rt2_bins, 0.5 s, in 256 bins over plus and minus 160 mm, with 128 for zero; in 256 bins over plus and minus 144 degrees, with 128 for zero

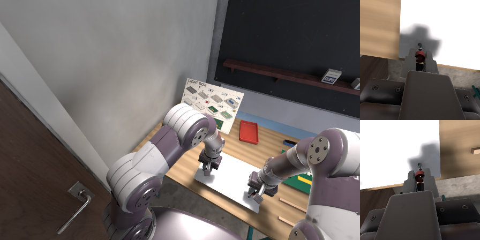R 346 -217 106, -1 0 -100, -20 -98 0, 18. L 391 2 105, 0 0 -100, -20 -98 0, 19. Base. Camera 20 25 790, 68 23 -70, 32 -95 0

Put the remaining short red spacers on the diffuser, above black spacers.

0 127 128 111 128 128 128 222 127 128 111 128 128 128 225 128 128 128
